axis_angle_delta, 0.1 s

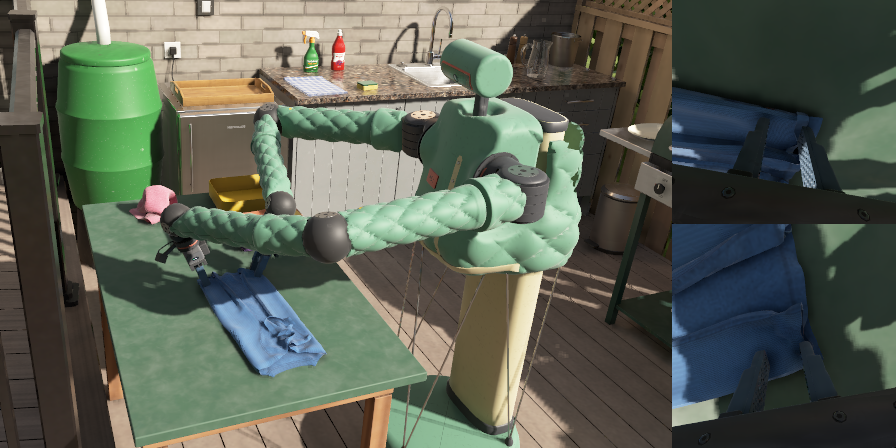R 649 -172 826, 34 0 -94, 0 -100 0, 32. L 806 -169 826, -34 0 -94, 0 -100 0, 31. Base. Camera 1232 1521 1856, -40 -81 -44, -91 41 7

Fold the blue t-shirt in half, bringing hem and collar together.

right position: 0.1 -0.5 0.0; rotation: 0.98 -0.18 0.00 1.7; gripper: 2.9
left position: 0.1 -0.4 0.0; rotation: 0.96 0.29 0.00 1.5
base: 0.0 0.0 0.0
